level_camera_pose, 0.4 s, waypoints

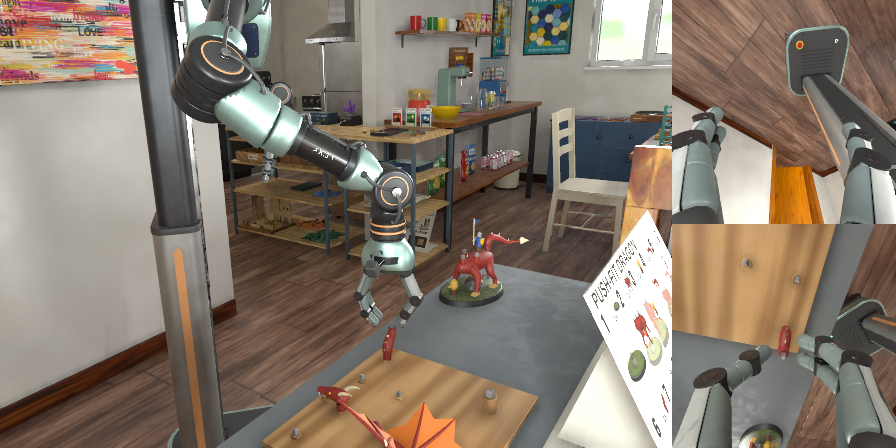R 78 433 860, 0 100 0, -93 0 38, 28, tips 0 -23 145, 12 22 146, -12 22 146. L -214 317 1577, -22 97 -6, 8 -5 -100, 126, tips 0 75 145, 12 -74 147, -12 -74 147. Base. Camera 1323, -1 29 96, 100 3 0
R519608465500600500407500538028t500500500i500500500m500500500 L446579644478597494508495400126t500500500i500500500m500500500 B500500500

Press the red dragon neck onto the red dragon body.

R520622466498600498408499538028
